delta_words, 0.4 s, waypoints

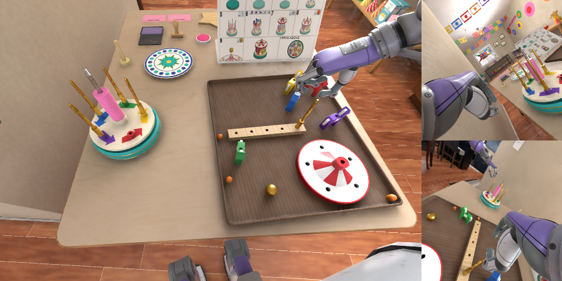R 253 312 319, -10 100 1, -99 -10 12, 17, tips 17 25 106, 17 69 108, 6 44 74, -10 40 66. L -472 296 207, 10 87 49, -17 50 -85, 10, tips 15 -34 125, 21 -60 126, 4 -59 125, -12 -60 122. Base. Head -18 59. Camera 1205, 0 86 51, 100 0 0

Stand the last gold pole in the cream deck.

R right 23 down 15 away 3 tipaway 0 open 1t500500500i500499500m500500500r500500500 L right 0 open 1t500500500i500500500m500500500r500500500 B500500500
